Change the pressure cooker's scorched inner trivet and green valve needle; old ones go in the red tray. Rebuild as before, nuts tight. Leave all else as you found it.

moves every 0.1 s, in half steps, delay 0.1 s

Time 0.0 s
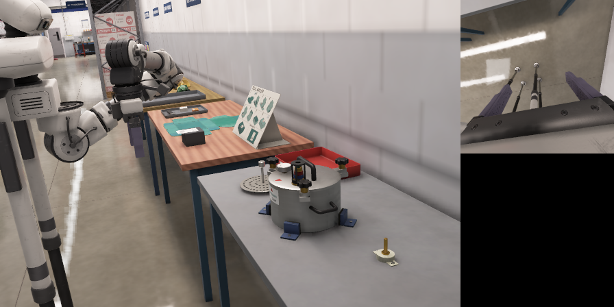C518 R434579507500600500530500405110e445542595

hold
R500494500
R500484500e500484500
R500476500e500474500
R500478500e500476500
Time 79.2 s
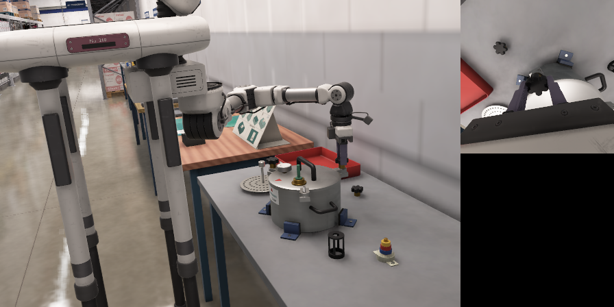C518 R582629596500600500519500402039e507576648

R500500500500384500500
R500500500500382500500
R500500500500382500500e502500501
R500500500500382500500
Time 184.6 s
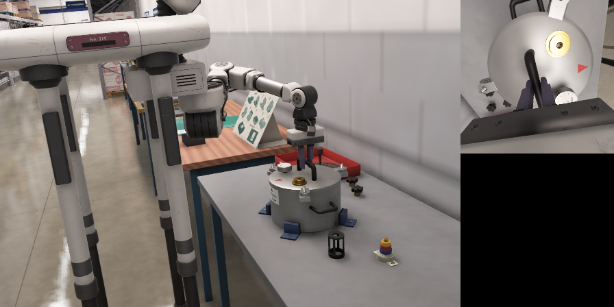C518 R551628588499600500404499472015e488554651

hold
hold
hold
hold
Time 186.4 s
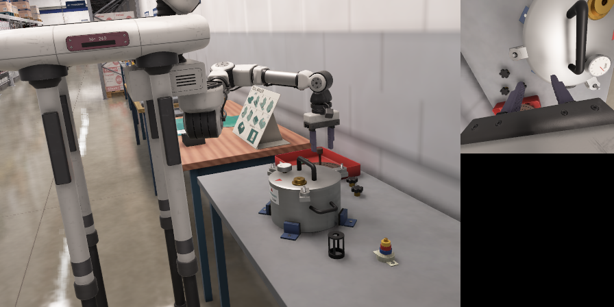C518 R572622611499600499405499468053e491558651

R561560568502496499500
R561562568501496498500
R561564568501496498500
R559566568502496501500
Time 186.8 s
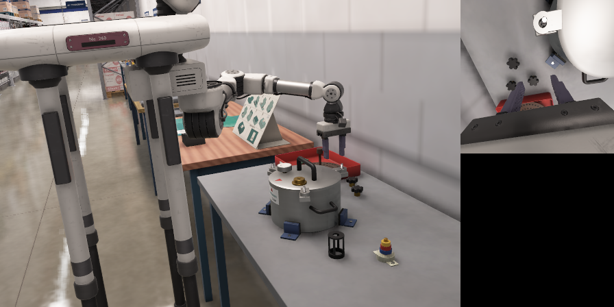C518 R584633623500600500406500466053e497564651

R560566566502496501500
R558568563501496498500
R555570560
R552566557502498499500
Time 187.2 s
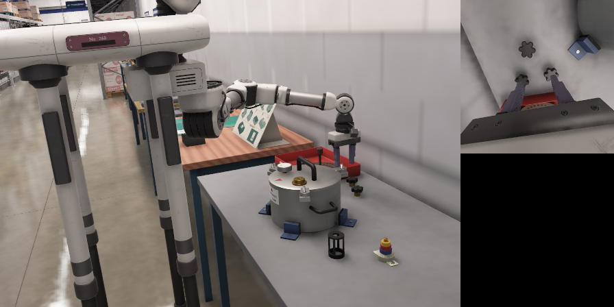C518 R596647637499600499407499463053e508573648

R537554542502498499500
R522538523
R509520511
R503506503
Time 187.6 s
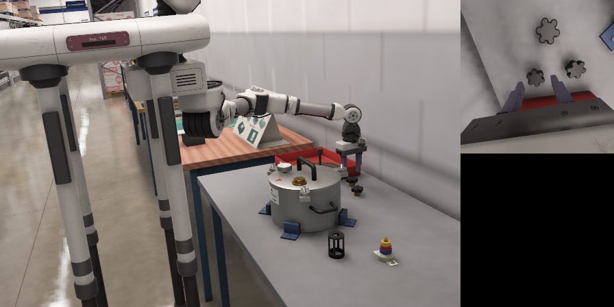C518 R605659647500600500408500462053e516581643

hold
hold
R500516500500502500500
R501532502500504500500
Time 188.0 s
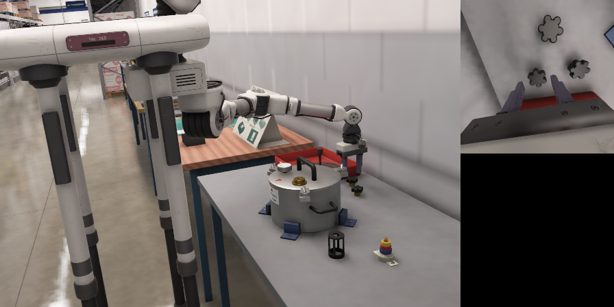C518 R605659647500600500408500462053e516581643

R501538502
R500534500
R500520500
R500506500
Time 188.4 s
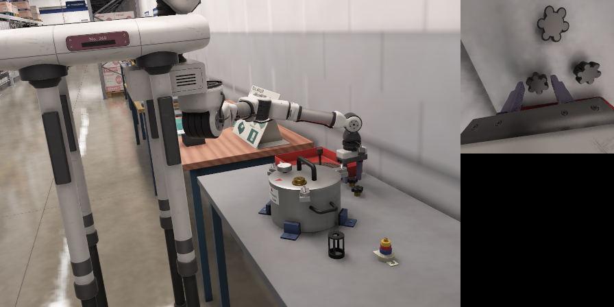C518 R605667647500600500407500463053e517585643

hold
R500500500500500500460
R500500500500500500460
R501500498500500500460
hold
R500500500500500500460
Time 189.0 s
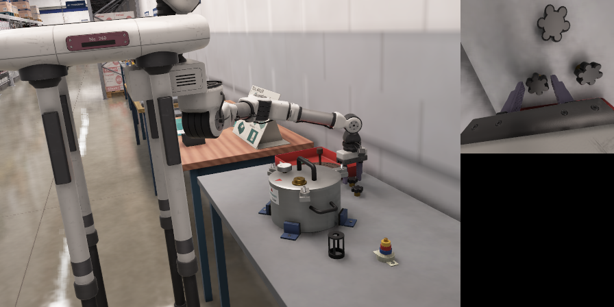C518 R605667647500600500407500463041e517585642

R500500500500500500490
R500500500500500500490
R500500500500500500490
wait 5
R498482499
R492464498
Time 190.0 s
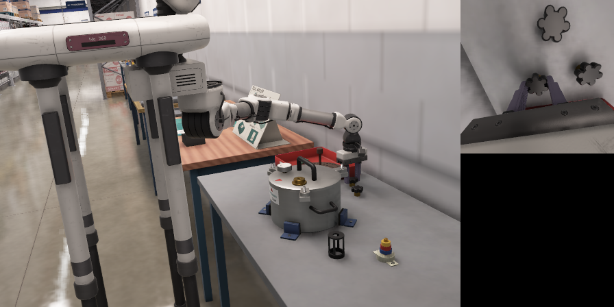C518 R605666647500600500407500463038e517584643

R472442488500498500500
R448428478500496500500
R431424471500496500500
R420430466499494502500e422458531
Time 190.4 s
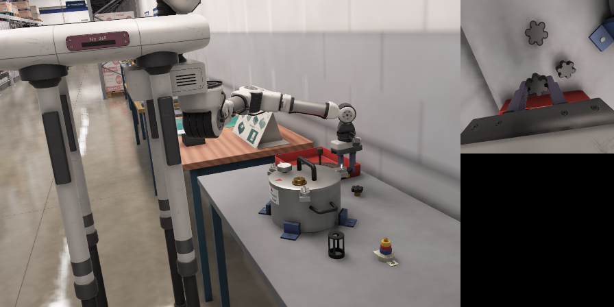C518 R595652643501600501408501461038e506575648

R415438462499494502500e417462526
R411442461498494501500
R409446461498494501500
R409446461499494502500
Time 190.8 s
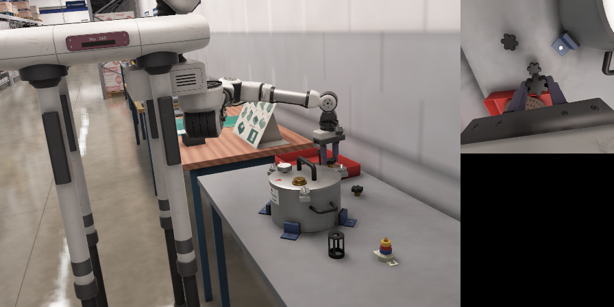C518 R577640635501600501410501457038e488566653

R408448460499494502500
R406450459498494501500
R406452459498494501500
R406452458499494502500
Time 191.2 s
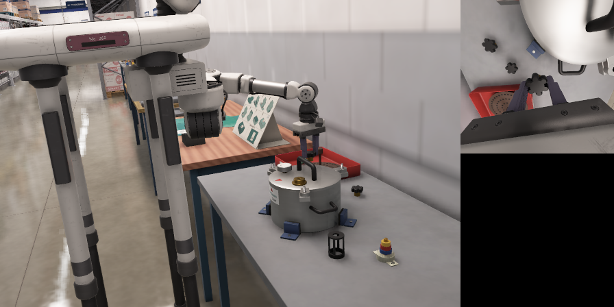C518 R559630628500600500411501454038e475560653

R406454458499492502500
R406456459498492499500e410476480
R408456460498494499500e407482477
R413460462498494501500e416482473
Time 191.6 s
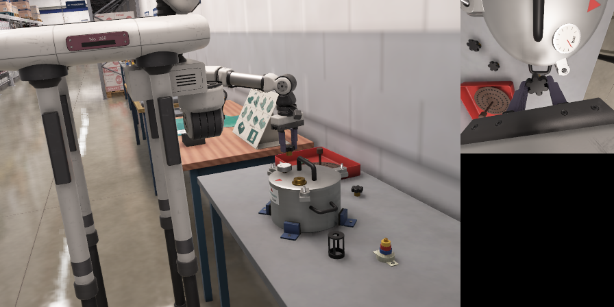C518 R536619618501600501414501449038e451552649

R432470469e437486475
R456480481499498502500e457492483
R479490492
hold
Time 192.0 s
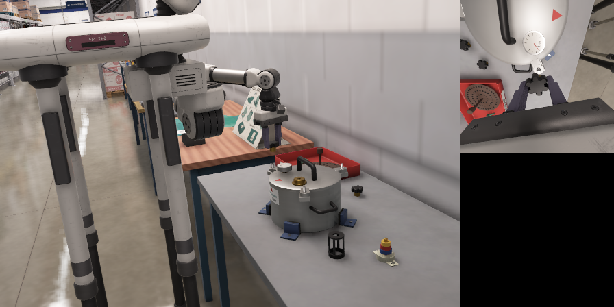C518 R526615614500600500415500447038e441549645

hold
R500500500
R500502500
R500514500
R500528500
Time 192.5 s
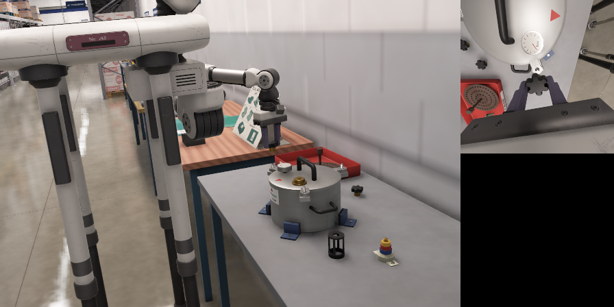C518 R526615614500600500415500447038e441550645

R500542500
R500548500
R498542499
R500530500
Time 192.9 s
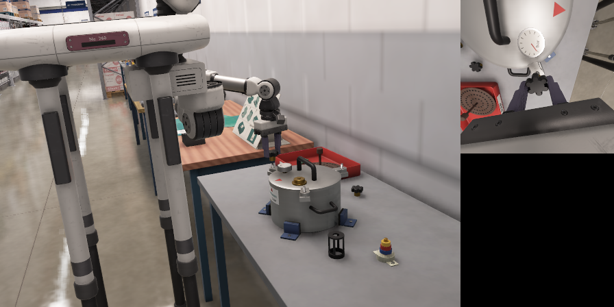C518 R526624614499600500415500447038e442553646

R500522500
R500516500
R500510500
hold
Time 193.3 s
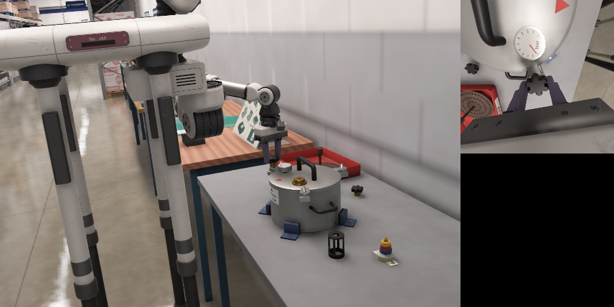C518 R526628613500600500415500447038e443555647

hold
R500504500500548500500
R500504500500596500500
R500504500500616500500e496528505
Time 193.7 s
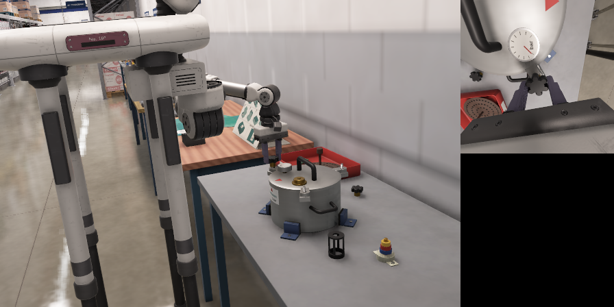C518 R526628613500600500405500469038e443555647

R500504500500618500500
R500504500500618500500
R500504500500618500500
R500504500498618499500
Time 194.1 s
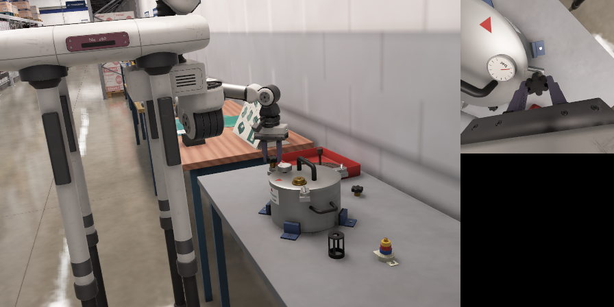C518 R526628613500600500421500561038e443561648

R500504500498620499500
R500504500500620500500
R500504500500618500500e499524504
R500504500498618499500
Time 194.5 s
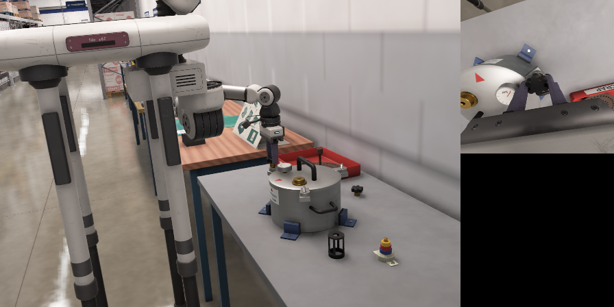C518 R526628613500600500485500599038e443563649

R499504502499620502500
R499504502499620502500
R499504502498618501500
R499504502499618502500e499524504
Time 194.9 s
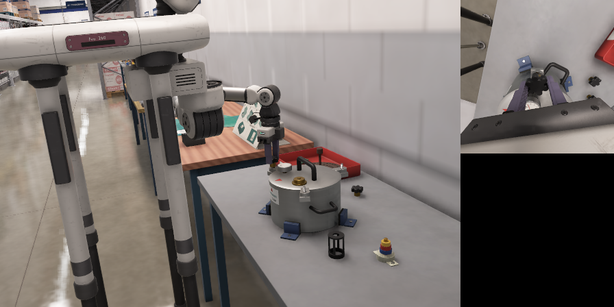C518 R526628613500600500566500575038e442567649

R499504502499618502500
R499504502499618502500
R499504502499618502500
R499504502499620502500
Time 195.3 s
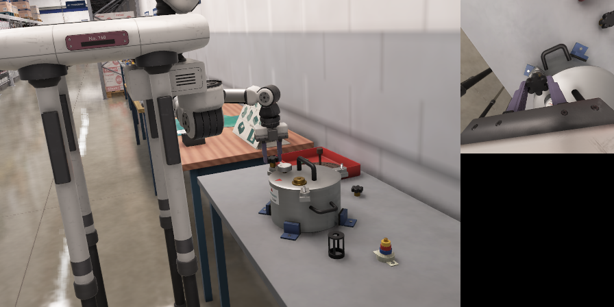C518 R526629613500600500600500498038e442570649

R499504502499620502500
R499504502500618500500
R501504502500618500500e502518501
R501504502500618500500
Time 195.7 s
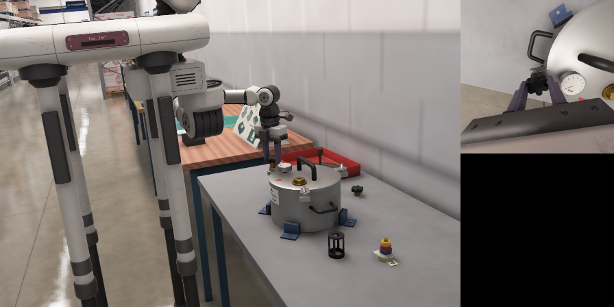C518 R526629613500600500554500416038e442573649

R501504502500610500512
R501504502500570500500
R501504502500528500500
hold
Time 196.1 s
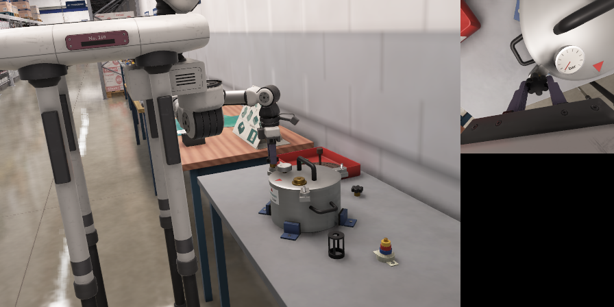C518 R526629613500600500504500400042e442574649

hold
hold
R499498498500492500500
R500500500500452500500
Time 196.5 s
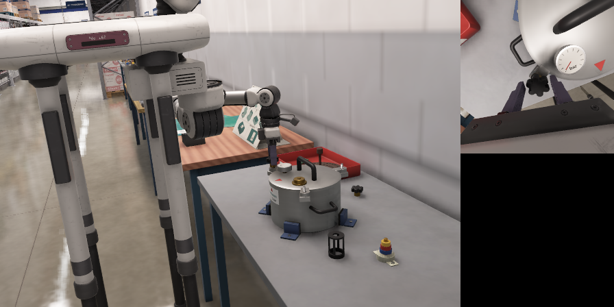C518 R526629614500600500504500400050e442574649

R500500500500408500500
R500500500500386500500e502492499
R500500500500384500500
R500500500500384500500
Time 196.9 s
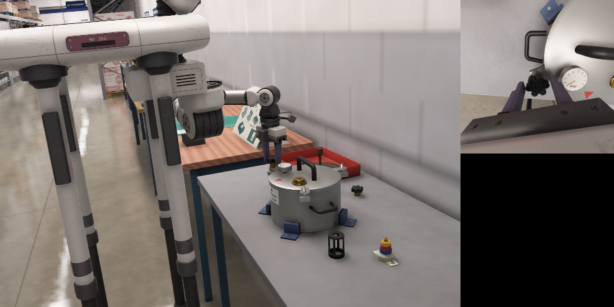C518 R526629613500600500565500424050e442573649

R500500500500382500500e500490500
R498500499499382502500
R500500500499382502500
R500500500500382500500
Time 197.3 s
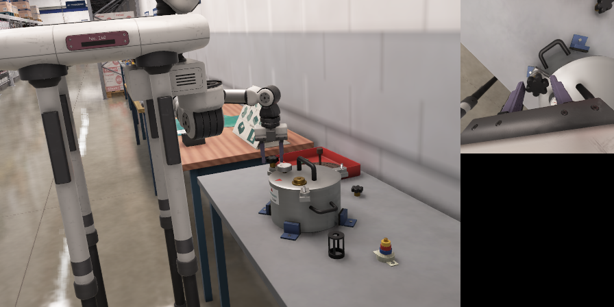C518 R526629613499600500600501501050e443570649

R500500500500384500500e496494499
R500500500500384500500
R500500500502382501500
R500500500502382501500
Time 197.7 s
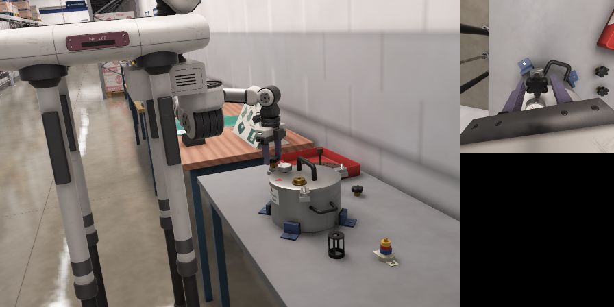C518 R526629613499600500555500584050e443567649

R500500500500384500500
R500500500500384500500e496490499
R500500500500382500500
R500500500500382500500
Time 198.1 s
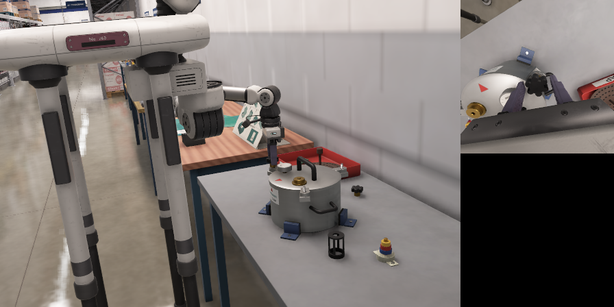C518 R526629613499600500482500598050e443565649

R500500500500382500500
R500500500502382501500e502486499
R500500500502384501500
R500500500500384500500
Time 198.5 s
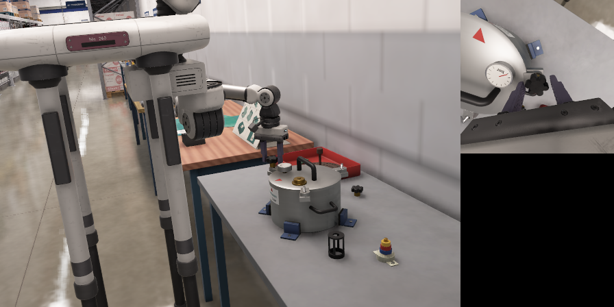C518 R526629613500600500408500539050e443561648

R500500500500382500500
R500500500500382500500e499484498
R502500501500392500460
R500500500500432500460
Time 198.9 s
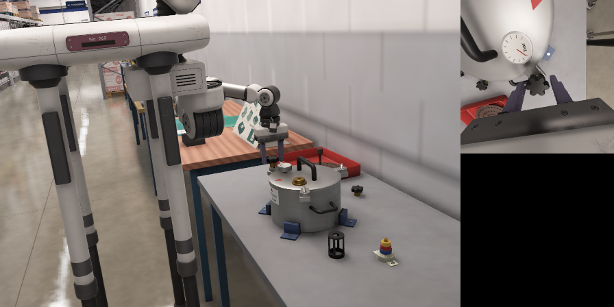C518 R526629613500600500406500465050e443558648

R500500500500474500460
hold
hold
R500500500500500500460
